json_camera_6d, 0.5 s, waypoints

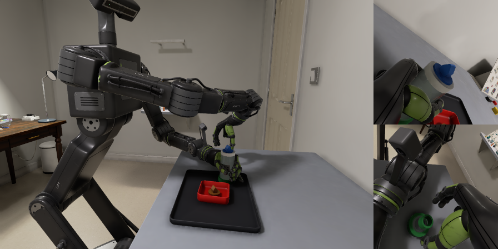R 155 87 868, -1 98 21, -57 -18 80, 66, tips 15 7 124, 24 87 125, 6 88 125, -10 41 66, -22 40 59. L 142 150 670, -3 35 -94, -100 -1 3, 2, tips 12 -30 122, 17 -49 123, 4 -46 121, -13 -48 122, -28 -85 110. Base. Camera 345, 0 -98 -20
{"right": {"position": [0.155, 0.087, 0.868], "rotation": [-0.820, 0.111, -0.562, -0.573, -0.181, 0.799], "gripper": 0.066, "thumb": [0.015, 0.007, 0.124], "index": [0.024, 0.087, 0.125], "middle": [0.006, 0.088, 0.125], "ring": [-0.010, 0.041, 0.066], "little": [-0.022, 0.040, 0.059]}, "left": {"position": [0.142, 0.150, 0.670], "rotation": [-0.004, -0.937, -0.349, -0.999, -0.008, 0.034], "gripper": 0.002, "thumb": [0.012, -0.030, 0.122], "index": [0.017, -0.049, 0.123], "middle": [0.004, -0.046, 0.121], "ring": [-0.013, -0.048, 0.122], "little": [-0.028, -0.085, 0.110]}, "base": [0.000, 0.000, 0.000]}

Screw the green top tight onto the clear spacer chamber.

{"right": {"position": [0.155, 0.153, 0.883], "rotation": [-0.821, 0.111, -0.560, -0.570, -0.178, 0.802], "gripper": 0.066, "thumb": [0.015, 0.007, 0.124], "index": [0.024, 0.087, 0.125], "middle": [0.006, 0.088, 0.125], "ring": [-0.010, 0.041, 0.066], "little": [-0.022, 0.040, 0.060]}, "left": {"position": [0.142, 0.151, 0.670], "rotation": [-0.001, -0.937, -0.350, -0.999, -0.011, 0.033], "gripper": 0.000, "thumb": [0.012, -0.039, 0.120], "index": [0.020, -0.036, 0.118], "middle": [0.004, -0.047, 0.121], "ring": [-0.013, -0.048, 0.122], "little": [-0.027, -0.085, 0.110]}, "base": [0.000, 0.000, 0.000]}
